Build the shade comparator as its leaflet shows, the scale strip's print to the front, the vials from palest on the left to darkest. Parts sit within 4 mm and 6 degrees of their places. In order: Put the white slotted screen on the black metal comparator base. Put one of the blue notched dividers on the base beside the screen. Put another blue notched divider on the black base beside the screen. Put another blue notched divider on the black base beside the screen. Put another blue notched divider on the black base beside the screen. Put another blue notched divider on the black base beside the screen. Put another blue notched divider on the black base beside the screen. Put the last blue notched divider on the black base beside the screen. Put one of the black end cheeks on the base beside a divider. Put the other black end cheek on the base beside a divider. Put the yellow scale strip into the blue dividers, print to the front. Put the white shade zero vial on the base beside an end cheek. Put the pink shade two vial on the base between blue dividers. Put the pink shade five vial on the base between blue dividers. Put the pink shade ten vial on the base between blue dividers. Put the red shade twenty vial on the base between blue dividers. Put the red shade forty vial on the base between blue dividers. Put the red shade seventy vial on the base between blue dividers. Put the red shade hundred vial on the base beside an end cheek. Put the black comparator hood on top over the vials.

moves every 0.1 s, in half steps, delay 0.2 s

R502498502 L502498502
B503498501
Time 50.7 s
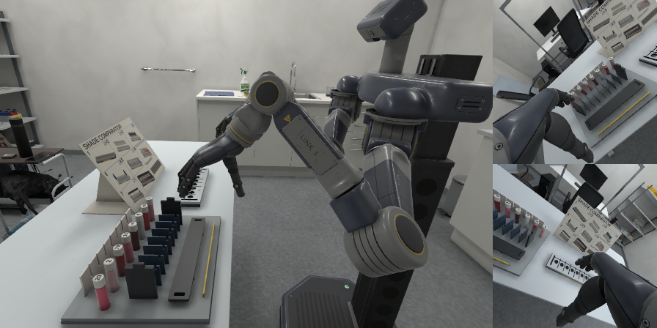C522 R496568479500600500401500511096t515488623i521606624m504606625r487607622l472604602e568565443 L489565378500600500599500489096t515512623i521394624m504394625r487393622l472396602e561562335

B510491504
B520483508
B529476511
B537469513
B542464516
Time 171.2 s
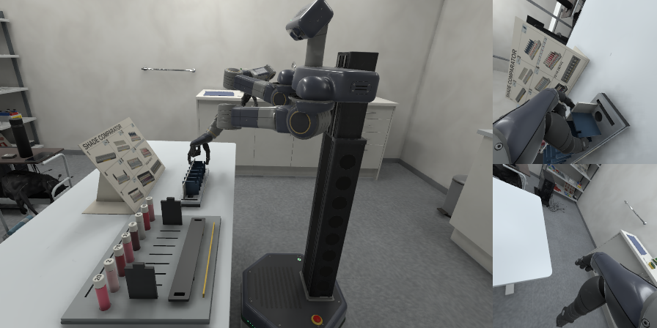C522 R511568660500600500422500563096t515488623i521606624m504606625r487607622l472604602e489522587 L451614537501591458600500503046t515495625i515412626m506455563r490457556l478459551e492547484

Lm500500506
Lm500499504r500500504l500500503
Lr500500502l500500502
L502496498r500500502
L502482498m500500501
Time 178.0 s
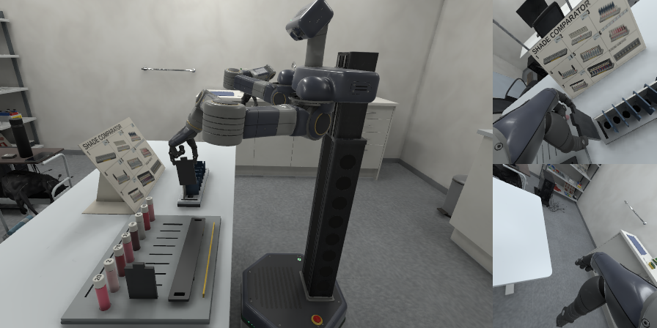C522 R511568660500600500422500563096t515488623i521606624m504606625r487607622l472604602e489523587 L451587471510599503599490503039t515490625i515417626m506455563r490457556l478458551e493531394

hold
L502502498502502500500
L502506498
L502510498e500500500
L502512498
L502514498
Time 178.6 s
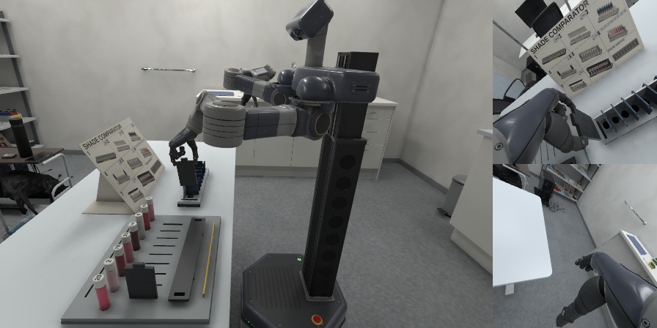C522 R511568660500600500422500563096t515488623i521606624m504606625r487607622l472604602e489523587 L451588471510599504599490502039t515490625i515417626m506455563r490457556l478458551e493532393

L502518500
L502524500
L502526498
L502524500
L504524500
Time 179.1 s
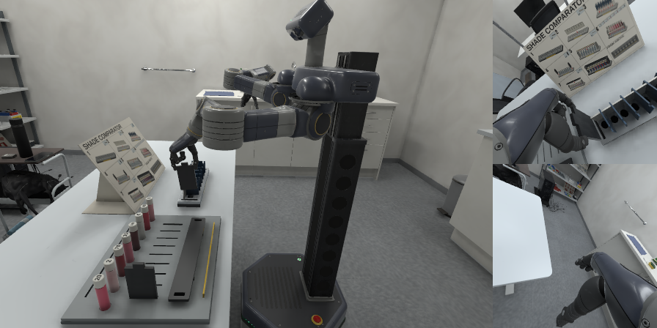C522 R511568660500600500422500563096t515488623i521606624m504606625r487607622l472604602e489523587 L451594472510599504599490502039t515490625i515417626m506455563r490457556l478458551e493535393

L504524500
L502520500e498506502
L502516500
L500512498
L502512498
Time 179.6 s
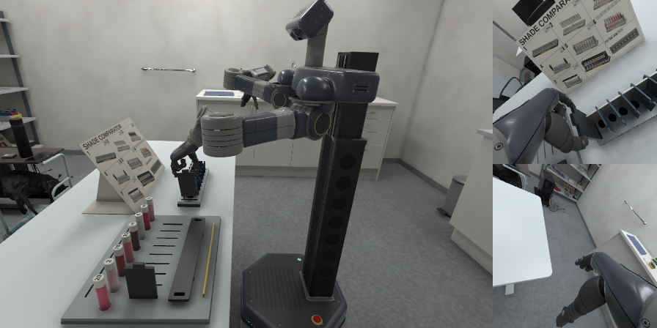C522 R511568660500600500422500563096t515488623i521606624m504606625r487607622l472604602e489523587 L451600472510599504599490502039t515490625i515417626m506455563r490457556l478458551e492538394

L502508498
L502504498
hold
hold
hold
